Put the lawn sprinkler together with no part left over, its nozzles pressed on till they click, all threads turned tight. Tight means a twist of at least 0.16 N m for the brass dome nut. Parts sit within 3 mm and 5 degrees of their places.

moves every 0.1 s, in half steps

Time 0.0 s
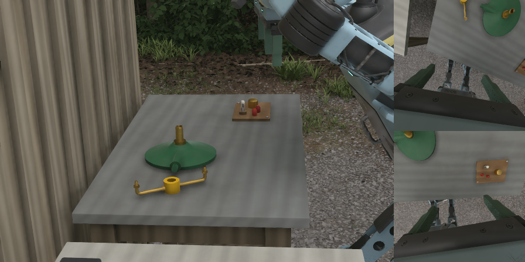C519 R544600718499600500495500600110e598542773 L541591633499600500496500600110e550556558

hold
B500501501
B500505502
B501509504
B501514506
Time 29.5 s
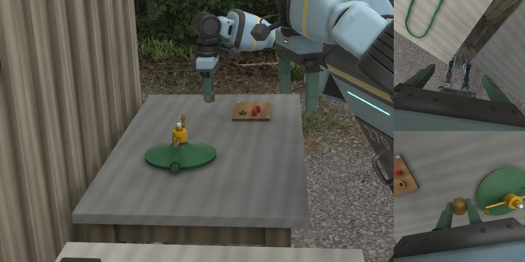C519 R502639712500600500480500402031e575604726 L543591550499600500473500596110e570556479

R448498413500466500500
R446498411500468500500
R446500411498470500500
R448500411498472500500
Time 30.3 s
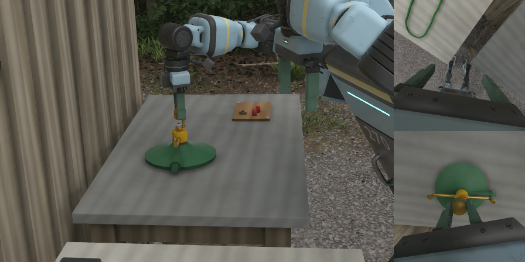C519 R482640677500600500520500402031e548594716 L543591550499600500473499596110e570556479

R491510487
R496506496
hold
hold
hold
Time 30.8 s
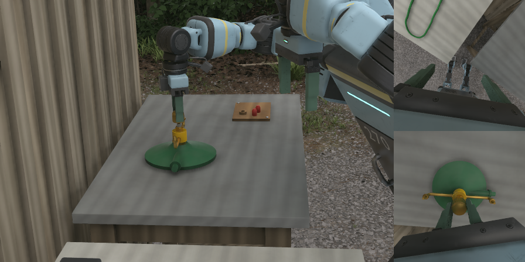C519 R480641675500600500520500402031e546595715 L543591550499600500473499596110e570556479

R500510500
R500520500
R500526500
R500522500
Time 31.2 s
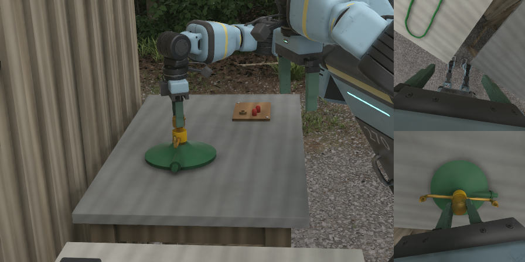C519 R480646675500600500520500402031e546595715 L543591550499600500473499596110e570556479

R502514500
hold
hold
R502502500
R502496500
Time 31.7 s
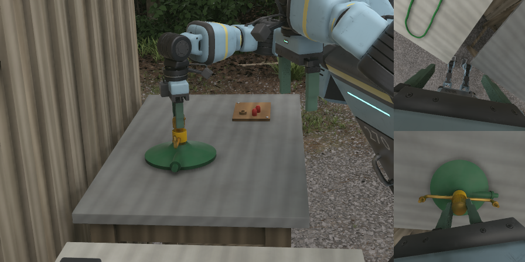C519 R480646675500600500520500402031e546596715 L543591550499600500473499596110e570556479

hold
R500498500
R500504500
R500510500
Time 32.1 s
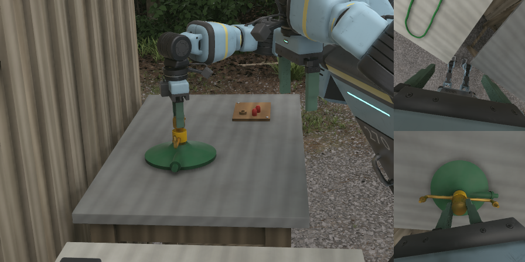C519 R480646675500600500520500402031e546596715 L543591550499600500473499596110e570556479

hold
hold
hold
R500502500500544500500
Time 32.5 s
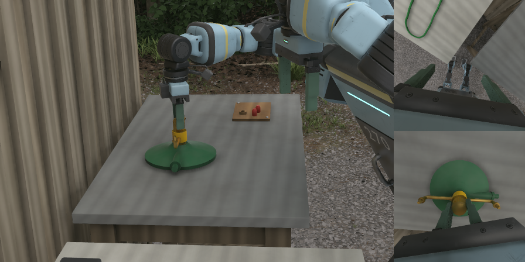C519 R481647675500600500516500401031e546596715 L543591550499600500473499596110e570556479

R500502500500590500500
R500502500500606500500
R500502500500608500500
R500502500500608500500e500506500 Le498500500
